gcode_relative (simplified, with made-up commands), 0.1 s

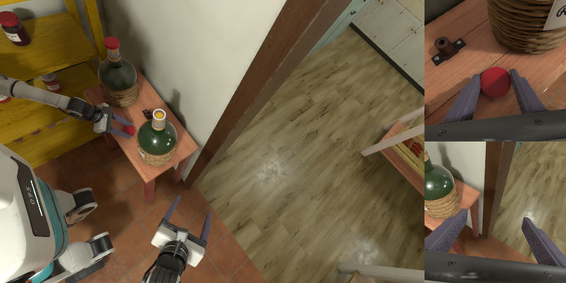R 503 -210 344, 63 44 -64, 57 -82 0, 100. L 461 277 24, 61 -28 -75, -42 -91 0, 54. Camera 352 -234 1058, 40 25 -88, 84 -48 25

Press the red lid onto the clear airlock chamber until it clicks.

T2 G91 G1 X1.3 Y-2.4 Z16.3 A0.0 B0.0 C-0.6 S44.3
